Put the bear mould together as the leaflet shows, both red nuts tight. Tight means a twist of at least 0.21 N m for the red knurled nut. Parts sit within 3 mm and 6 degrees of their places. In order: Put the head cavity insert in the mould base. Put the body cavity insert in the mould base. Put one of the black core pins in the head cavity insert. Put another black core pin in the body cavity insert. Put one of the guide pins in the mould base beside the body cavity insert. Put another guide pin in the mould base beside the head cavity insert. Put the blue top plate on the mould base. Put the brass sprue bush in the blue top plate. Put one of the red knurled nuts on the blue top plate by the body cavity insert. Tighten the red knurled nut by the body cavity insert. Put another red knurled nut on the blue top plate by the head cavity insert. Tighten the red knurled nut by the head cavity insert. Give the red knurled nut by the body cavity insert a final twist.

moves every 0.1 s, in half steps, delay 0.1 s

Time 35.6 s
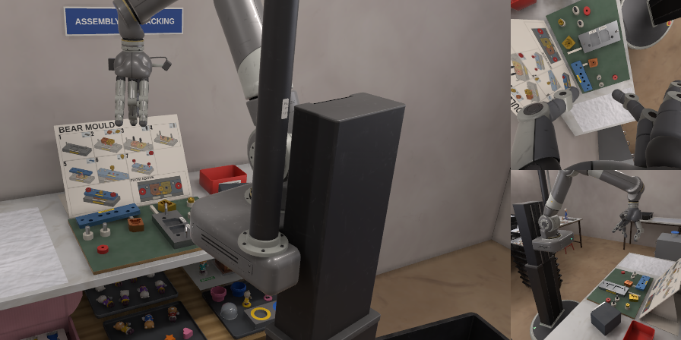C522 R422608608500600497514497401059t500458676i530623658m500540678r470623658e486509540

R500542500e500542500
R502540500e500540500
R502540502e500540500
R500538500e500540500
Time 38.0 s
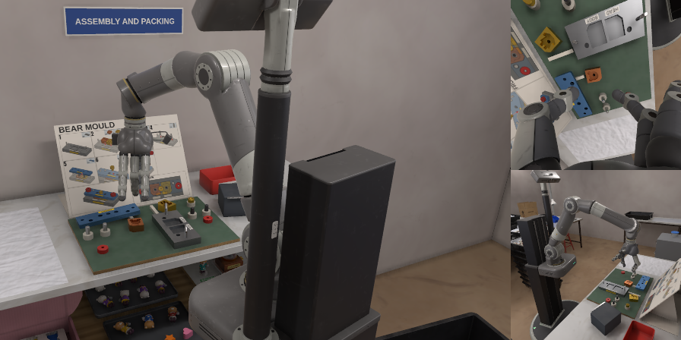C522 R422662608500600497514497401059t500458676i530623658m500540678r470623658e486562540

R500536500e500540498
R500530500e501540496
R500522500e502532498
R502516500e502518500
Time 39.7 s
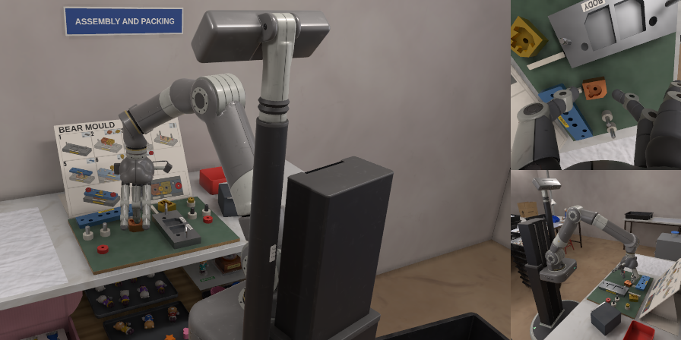C522 R423683609500600497514497401059t500458676i530623658m500540678r470623658e484574544

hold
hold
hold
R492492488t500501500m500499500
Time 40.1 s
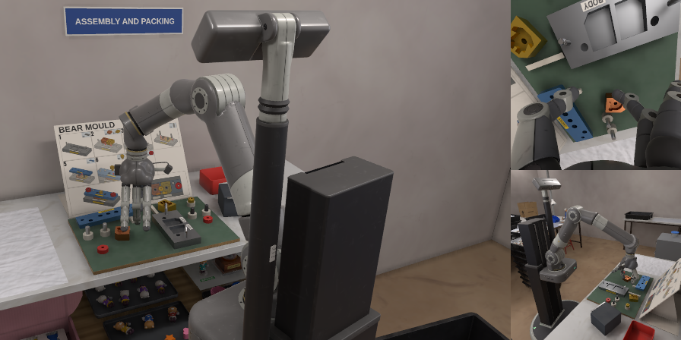C522 R423683609500600497514497401059t500458676i530623658m500540678r470623658e484574544

R483488474500498500500
R474490458500494500500
R468496450500490500500
R473506455500492500500
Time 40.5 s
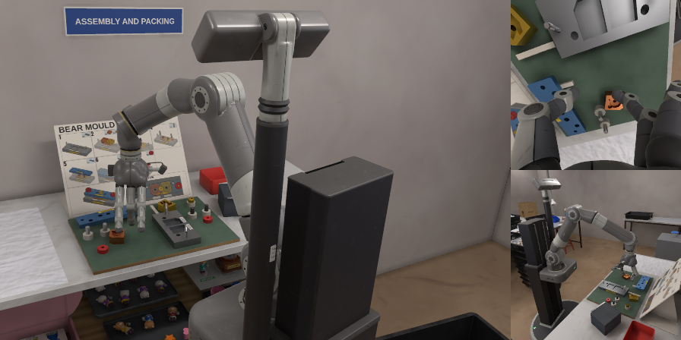C522 R418682600500600497518497402058t500458676i530623658m500539678r470623658e483573540

R480512467500496500500
R489510483
R497504495
hold
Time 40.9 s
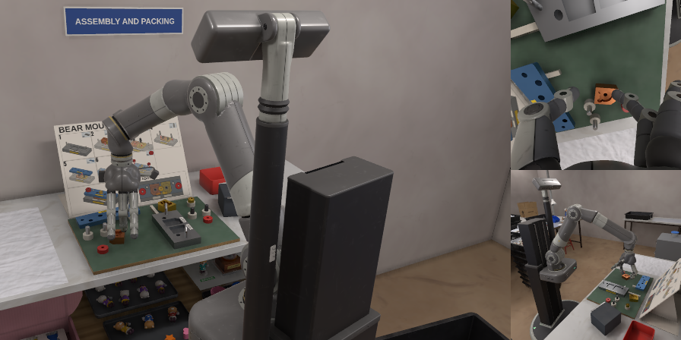C522 R415683596500600498520497402058t500458676i530623658m500539678r470623658e482573539

hold
R497494493
R491490486
R487492475500504500500
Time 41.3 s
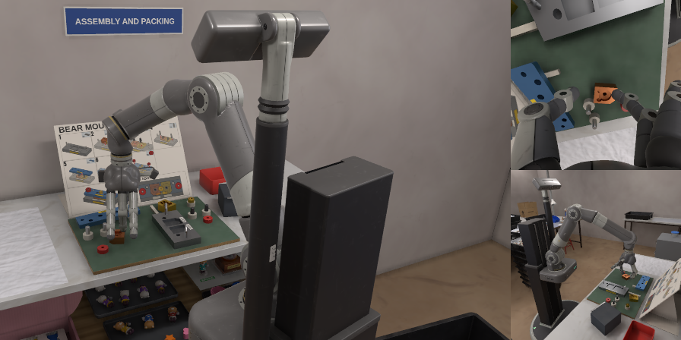C522 R414682595500600497519497402058t500458676i530623658m500539678r470623658e483572538

R486498470500506500500
R489504475500506500500
R491510484
R495508493
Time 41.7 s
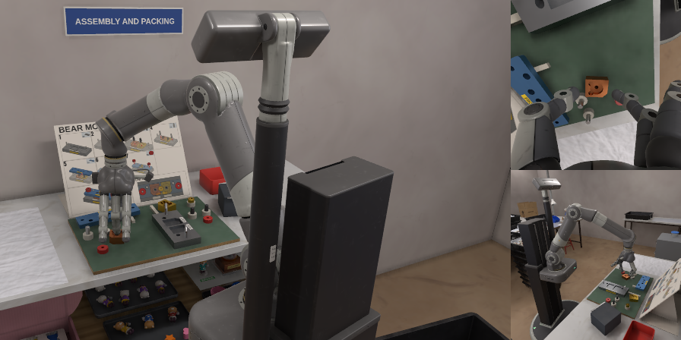C522 R412683589500600497516497401058t500458676i530623658m500539678r470623658e482572536

hold
hold
R500514500
R498528500
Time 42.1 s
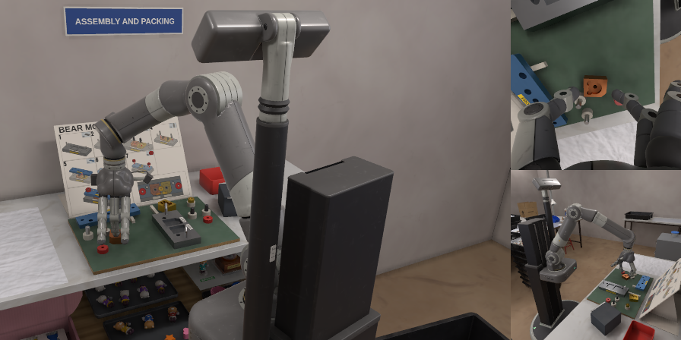C522 R411685589500600497516497401058t500458676i530623658m500539678r470623658e481572537

R498532500
R500528500t500504500m500496500
R500518500t500505500m500495500
R500508500m500495500
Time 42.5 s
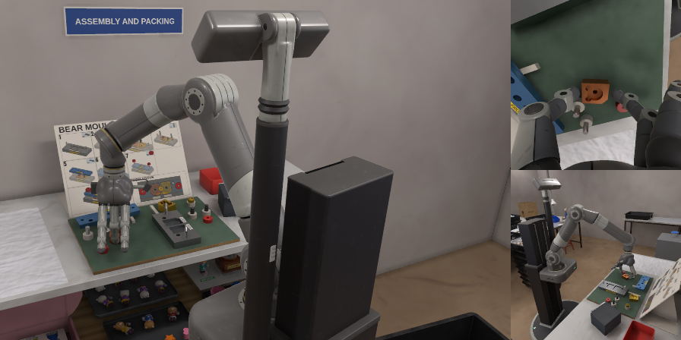C522 R411690589500600497516497401053t500460676i530623658m500537678r470623658e480574538

Rt500505500m500495500
Rt500505500m500495500
Rt500505500m500495500
Rt500501500m500499500
Rt500508498i500499500m500487497r500499500
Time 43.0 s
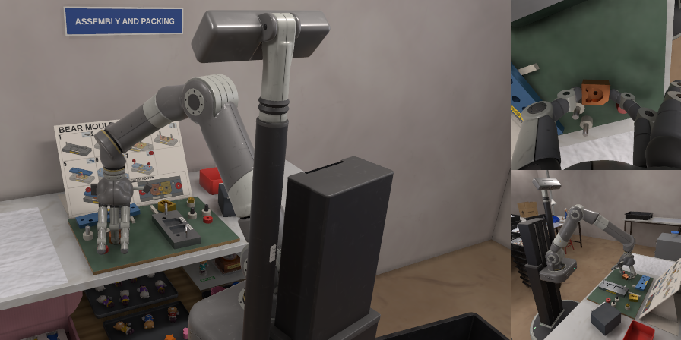C522 R411691589500600497516497401045t500464676i530623658m500533678r470623658e480574538

Rt500516496i500496503m500475492r500496503
Rt500522493i500493506m500467487r500493506
Ri500493505m500469488r500493505
R500498500t500523493i500494504m500467488r500494504
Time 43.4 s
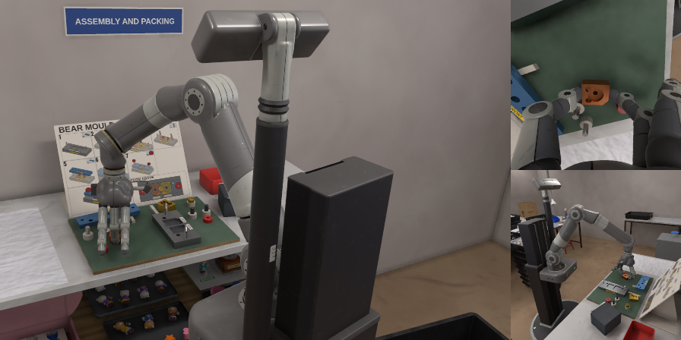C522 R411691589500600497516497401042t500466676i530615666m500531678r470615666e480574538

R500490500t500522493i500495504r500495504
R502478500500502500500i500492505r500492505
R506464501500512500500
R509452504500524500500
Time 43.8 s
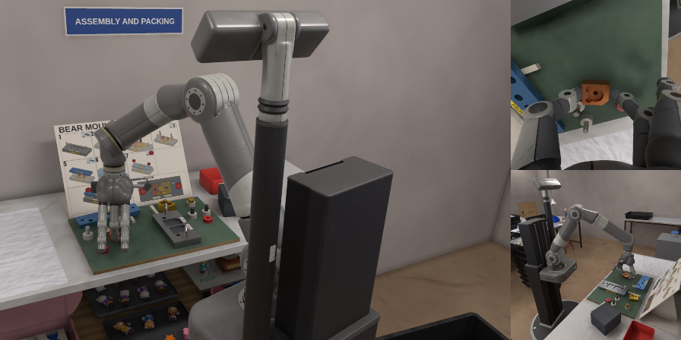C522 R412687589500600497512497401042t500466676i530606671m500531678r470606671e481573537

R515452505500544498500i500495502r500495502
R519458506500564498500i500495502r500495502
R523466505500576498500i500495502r500495502e505488475
R523472505501578496500i500494503r500494503
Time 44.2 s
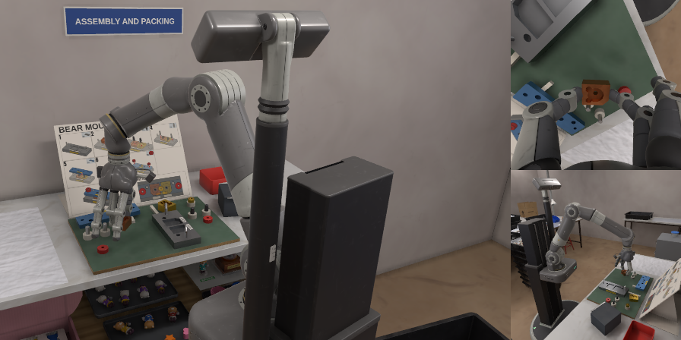C522 R416678590500600497467498405042t500466676i530600674m500531678r470600674e484569532

R523476505501576496500
R525480507500578498500
R525484507500578498500
R523488505501576496500
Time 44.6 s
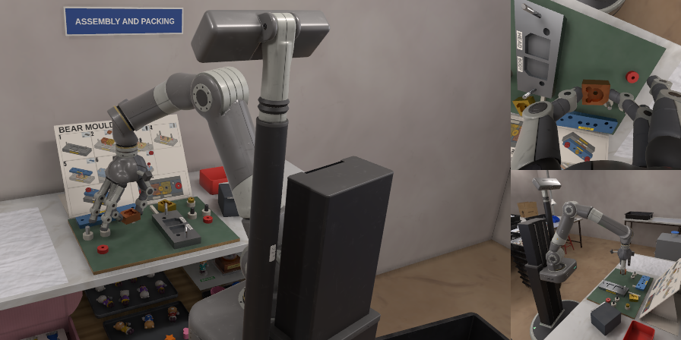C522 R421674592500600498420499441042t500466676i530596676m500531678r470596676e486568529

R523488505503576497500
R527488506502578498500
R527490506500576498500
R525494507500576498500
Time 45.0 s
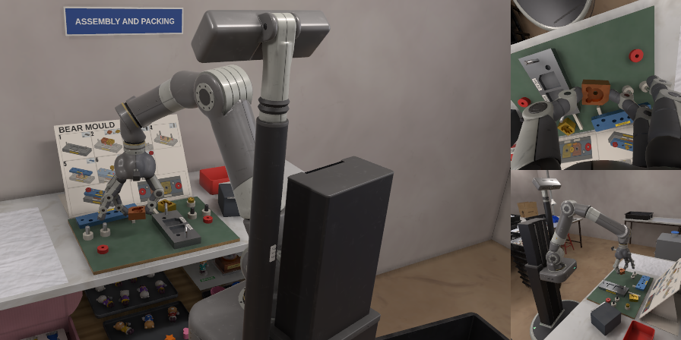C522 R427672593501600498400501495042t500466676i530596676m500531678r470596676e488566526

R523494507502578498500
R525494505502578498500
R527496506502578498500
R527498508502578498500
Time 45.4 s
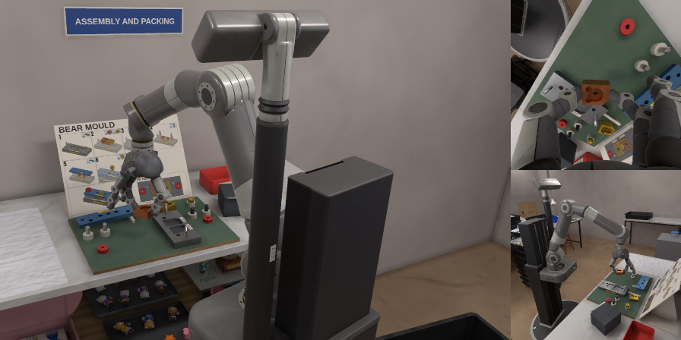C522 R432671595501600499415502553042t500466676i530596676m500531678r470596676e489565524

R525496507502576498500
R525498505502576498500
R527500506502578500500e498498489
R527502508502578500500
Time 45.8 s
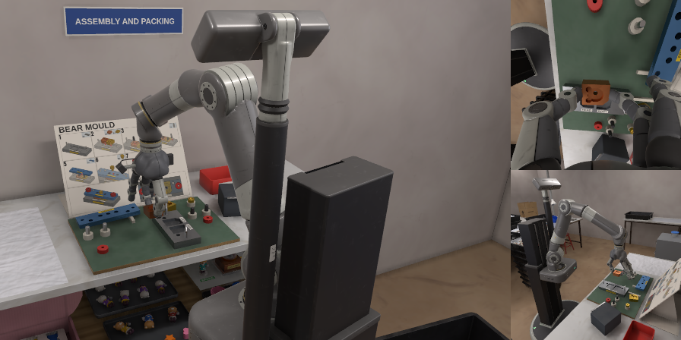C522 R438671596502600500460501592042t500466676i530596676m500531678r470596676e490564522

R527504506502578498500
R527506506502576498500
R527506508502576500500
R527508508502578500500
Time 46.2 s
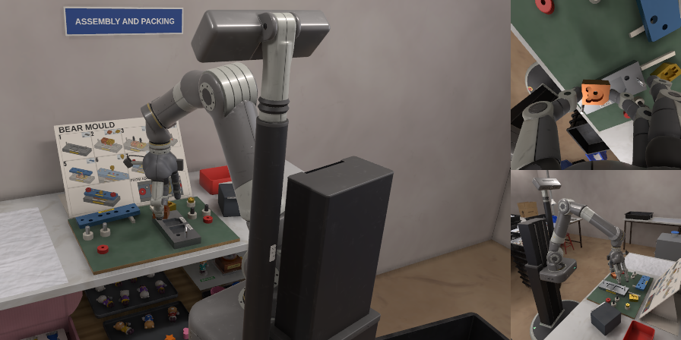C522 R444673598502600500518499598042t500466676i530596676m500531678r470596676e490564520

R529510506502578500500
R529514506502576498500
R529520508502574498500
R529524508504570501500
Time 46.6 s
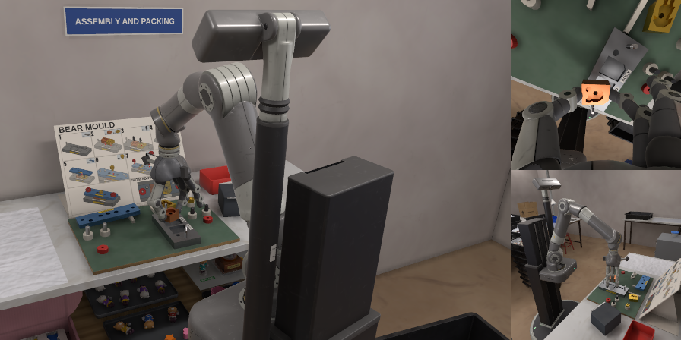C522 R450677599503600500570498571042t500466676i530596676m500531678r470596676e489564520

R525524505504552501500
R520522504502530500500
R510514502500514500500
hold
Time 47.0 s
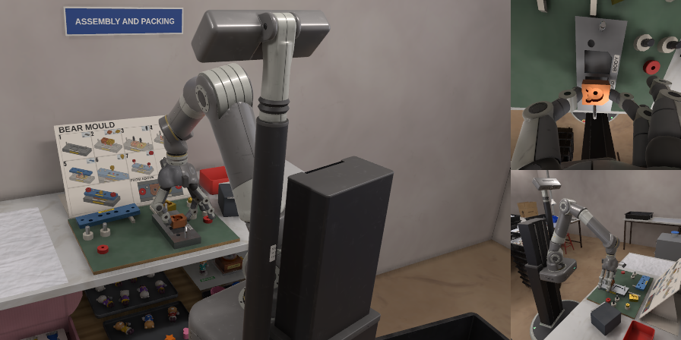C522 R455682600502600501587498549042t500466676i530596676m500531678r470596676e488565520

hold
hold
R502504502491500502500
R501510504485500503500
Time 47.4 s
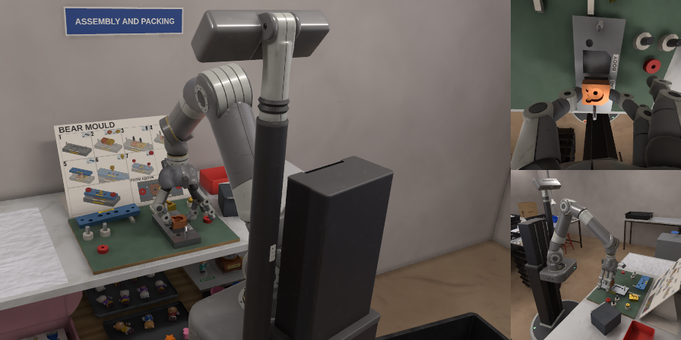C522 R455682600502600499587499549042t500466676i530596676m500531678r470596676e487565521

R501512504487500501500
R500508500
R500504498
R502504500
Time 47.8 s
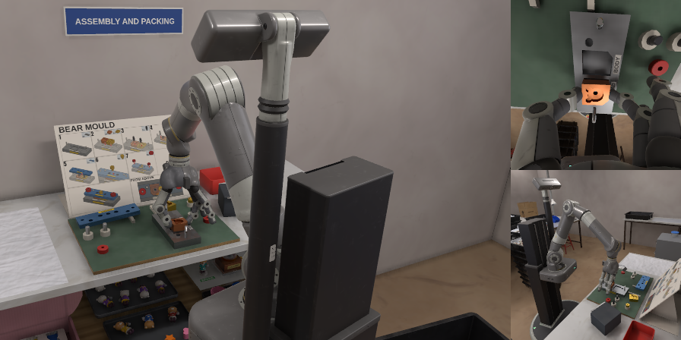C522 R455685601501600493587502549042t500466676i530596676m500531678r470596676e484567525

R502502502
R501498504502500500500
R502500500508500500500
R501502496513500499500
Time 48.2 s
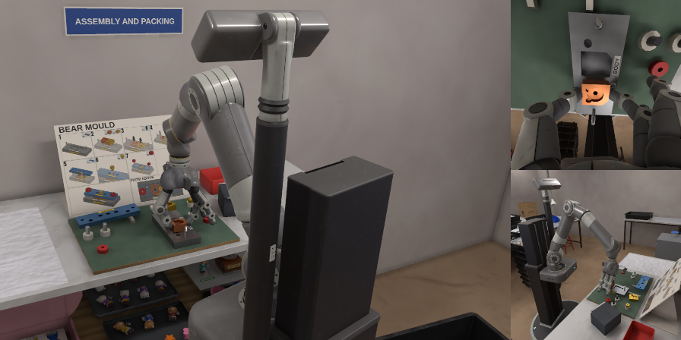C522 R455685601501600495587501549041t500466676i530596676m500530678r470596676e484567524

R499502496513500497500
R498504498509500498500
R498502498504500499500
R500500498
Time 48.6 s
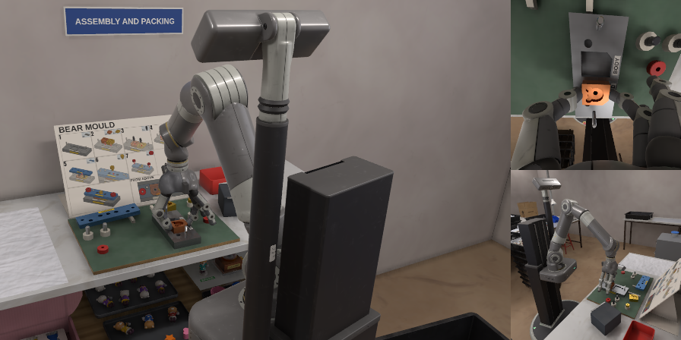C522 R455686601502600502587497549041t500466676i530596676m500531678r470596676e486566521

hold
hold
R498502498t500511497m500482495
Rt500499500m500499500
R500504500t500498500m500501500
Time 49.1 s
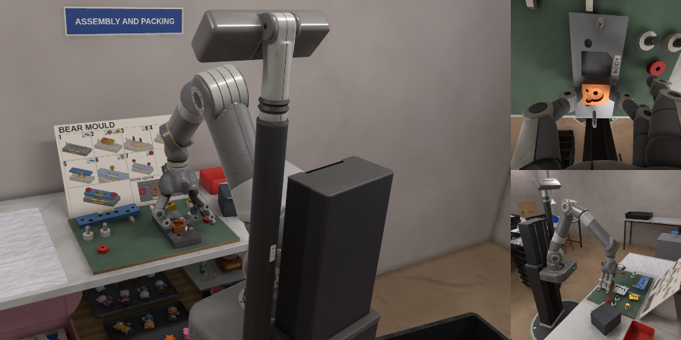C522 R455686600502600502587497549042t500466675i530596676m500532679r470596676e486566521

Rt500497500m500502499
Rt500495500m500502499
Rt500493500i500508496m500506499r500508496
Rt500492501i500517491m500505500r500517491
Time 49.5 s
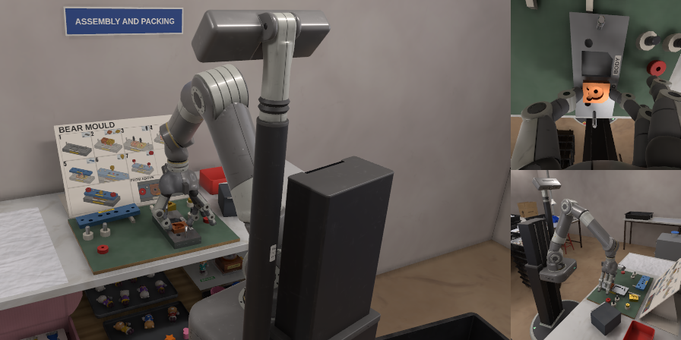C522 R455686600502600502587497549047t500464675i530596676m500535678r470596676e486566521

Rt500492501i500519489m500503500r500522486
Rt500492501i500516489r500519487
Rt500499501i500510492r500511492
Ri500510492r500508493
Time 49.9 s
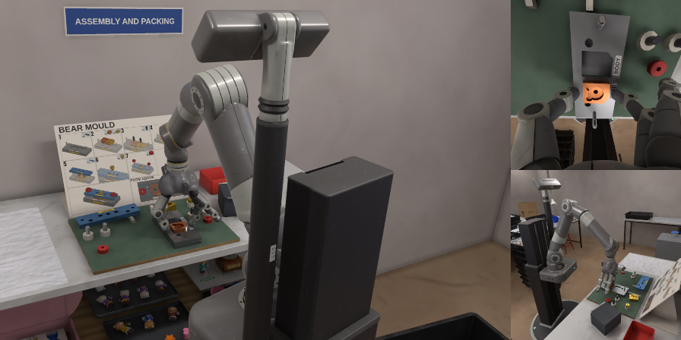C522 R455687600503600502587497549059t500457676i530615665m500539678r470618663e485566521

Rt500503500m500496500
Rt500506499i500500499m500491499r500501499
Rt500502500i500502498m500501500r500505496
Rm500503500r500505496
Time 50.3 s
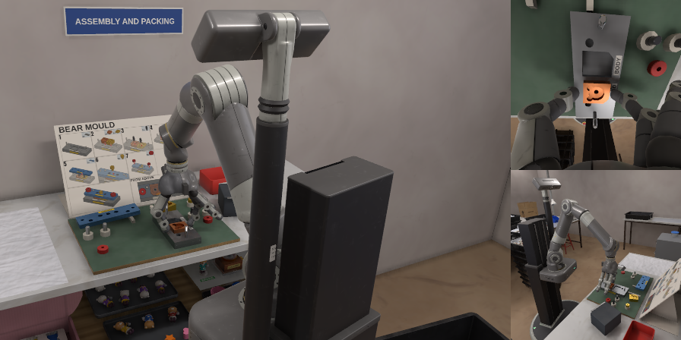C522 R455687600503600502587497549052t500459676i530621660m500534678r470619662e485566521

Rm500505500
Rm500502500r500502498
R500496500
R500490500r500502498
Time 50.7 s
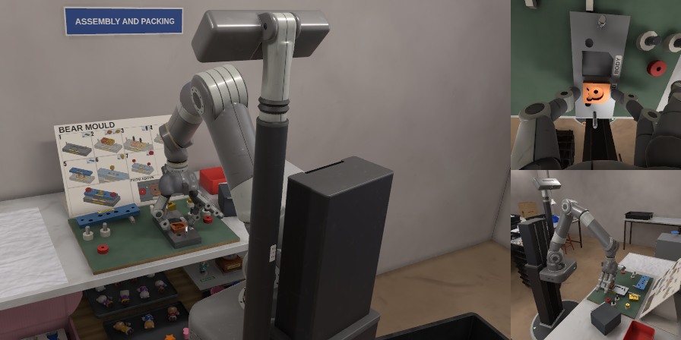C522 R455686600503600502587497549055t500460676i530624657m500539678r470623659e486566521

R500484500r500503497
R502482500
R499476504500504500500t500497500m500503500
R495466513500510500500
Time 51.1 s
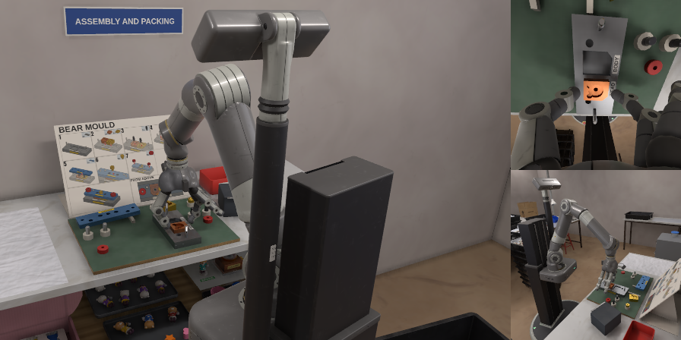C522 R455683600503600502587496549056t500459676i530624657m500539678r470622659e487565520

R490462529500522500500
R482466545500540500500
R477474559498554500500e440530524
R473482568498562500500t500499500
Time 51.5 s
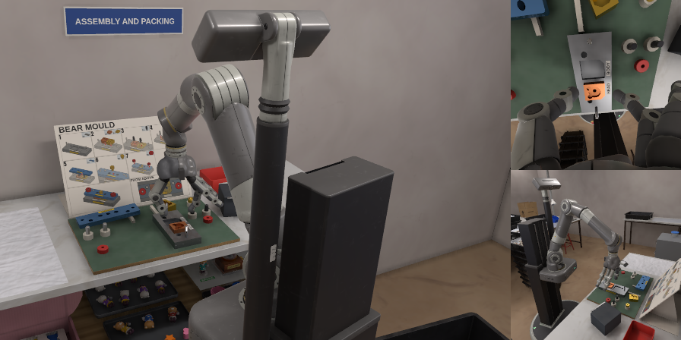C522 R452675608503600502596497527061t500457676i530624657m500541678r470622659e480568523

R470492575500564500500
R471500580502566502500
R473510580502566502500
R472518576500562502500
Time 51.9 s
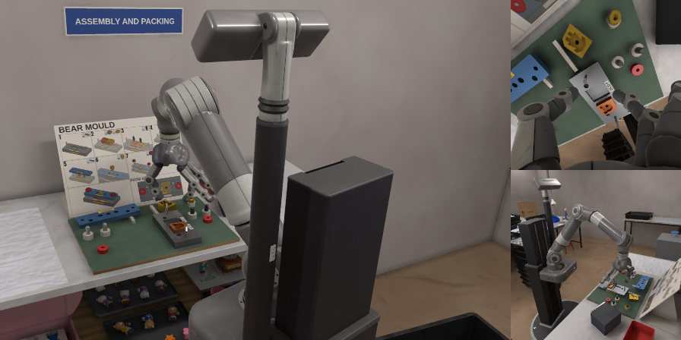C522 R446674625503600499597497477061t500457676i530624657m500541678r470622659e465581534

R473526568500554500500
R479532559502544500500
R485534544502532502500
R489530530502516502500
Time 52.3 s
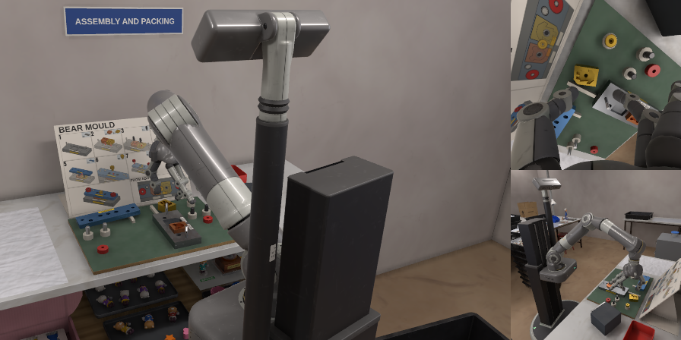C522 R440680639503600498581496442061t500457676i530624657m500541678r470622659e458594546

R494520517502506500500
R497508505502502500500
hold
hold
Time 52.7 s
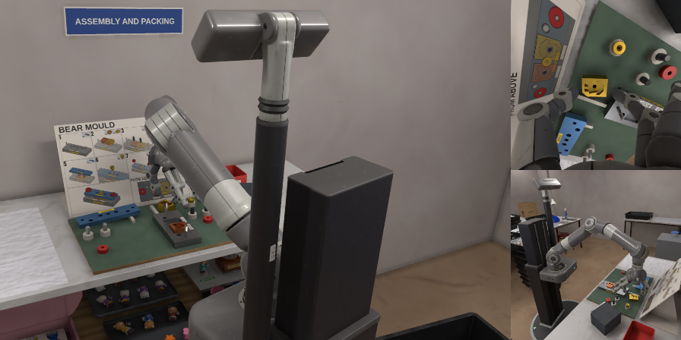C522 R439683642502600498578497437061t500457676i530624657m500541678r470622659e457596548

hold
hold
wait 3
R498514500
R498528500
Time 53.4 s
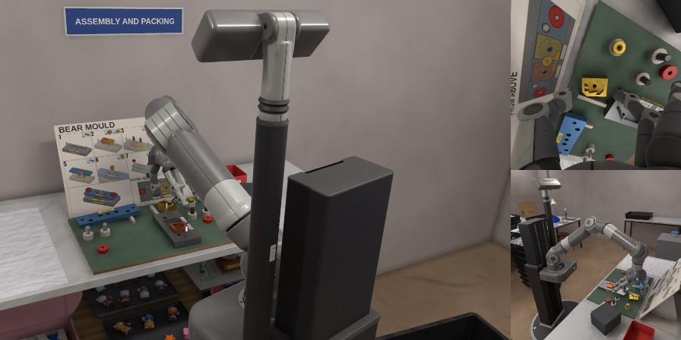C522 R439684642502600498578497438061t500457676i530624657m500541678r470622659e456596548

R500534502500498500500
R502528500t500504500m500496500r500502498
R502516500t500505500m500495500
R500506500t500505500
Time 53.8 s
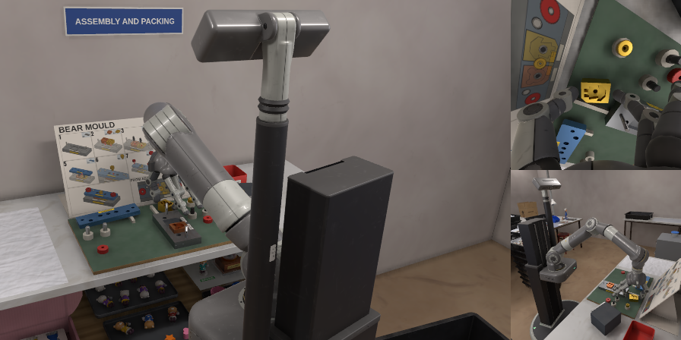C522 R439690642502600498579497438059t500458676i530624657m500540678r470622660e455598549

R500502500t500505500m500495500r500503497
Rt500505500m500495500
Rt500505500
Rt500501500m500499500
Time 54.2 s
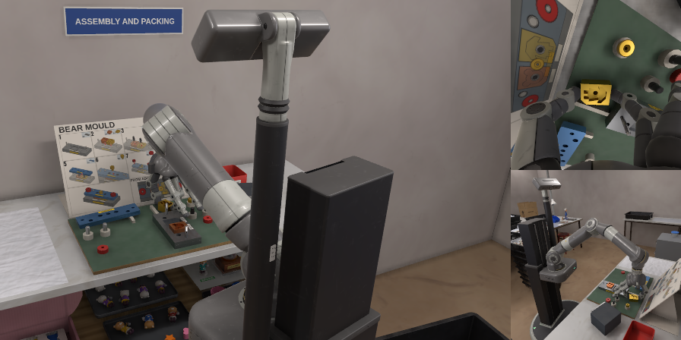C522 R439691642502600498579497438049t500463676i530624657m500535678r470621660e455598549

Rt500508498i500497503m500487497r500502498
Rt500516495i500493506m500475492r500498501
Rt500522493m500467488r500495504
Ri500492506m500469489r500493505
R500496500t500522494i500492506m500468489r500495504
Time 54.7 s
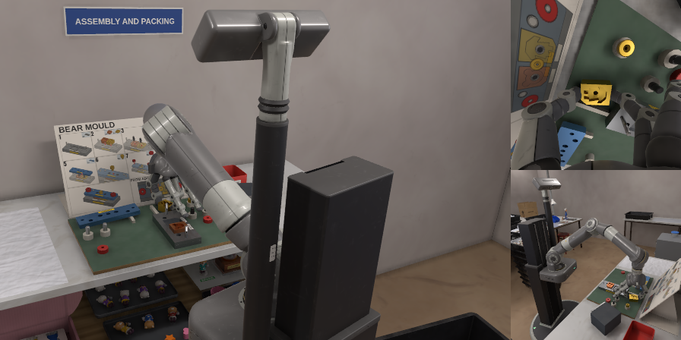C522 R439691642502600498579497438046t500464676i530619662m500533677r470615665e455599549

R500488500i500492506r500495503
R500480500i500492505
R500466498502494502500i500492505r500498501
R501454494500484502500i500492505
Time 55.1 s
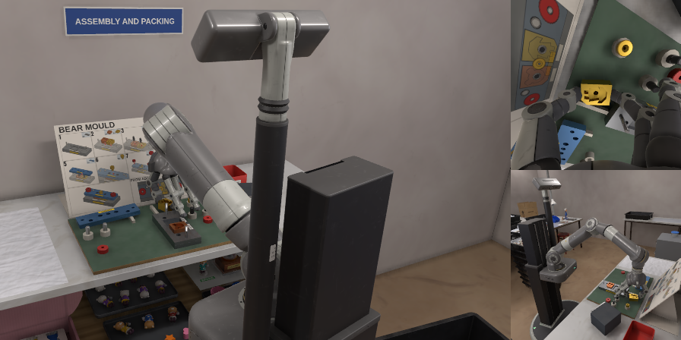C522 R439688642502600498579497439046t500465676i530609669m500533677r470605672e456597548

R504448491500464502500i500492505
R504450489500442502500i500492504
R505456485500432502500
R506464483498428502500
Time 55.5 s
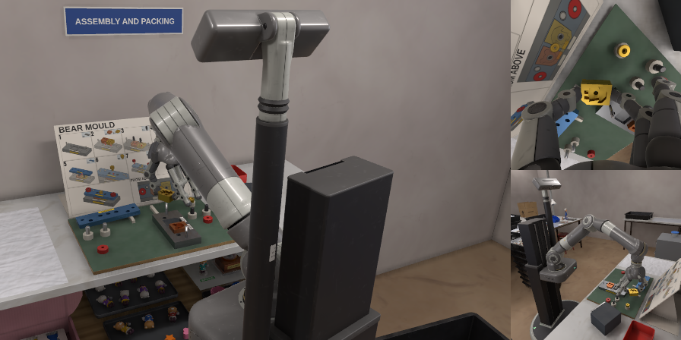C522 R439678640501600499595498468046t500465676i530600674m500533677r470603673e462589546

R506472483498426502500i500496501
R505476485500426502500
R506480483500428502500
R506482483498428502500
